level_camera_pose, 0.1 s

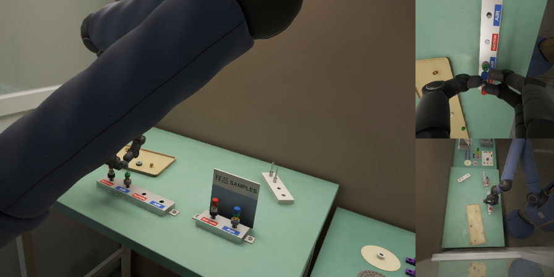R -191 415 801, 1 100 1, -50 1 -87, 5, tips 0 -16 159, 15 14 161, -15 9 160. Base. Camera 501, 3 37 93, 100 -9 0
R452604450501600501450501413005t500500500i500500500m500500500 B500500500

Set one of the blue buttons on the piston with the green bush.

R452604450500600501450501413002t500501499i500496498
